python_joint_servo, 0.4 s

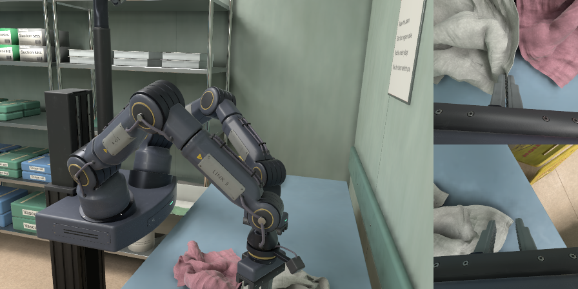R joints 14 49 -2 77 -23 51 29, 550 -339 880, 0 0 -100, -50 -87 0, 31. L joints -33 74 1 56 -20 62 -63, 529 -134 895, 0 -1 -100, -95 31 0, 2. Torso joints 563. Base. Camera 628 -1029 1409, -25 94 -24, 96 27 3
right.servo_j([0.238, 0.852, -0.043, 1.352, -0.396, 0.885, 0.505])
right.gripper.move(0.031)
left.servo_j([-0.583, 1.292, 0.021, 0.985, -0.344, 1.087, -1.100])
left.gripper.move(0.002)
torso.move(0.563)
base.move(0.000, 0.000, 0.000)

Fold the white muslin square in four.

right.servo_j([0.235, 0.865, -0.042, 1.389, -0.418, 0.834, 0.482])
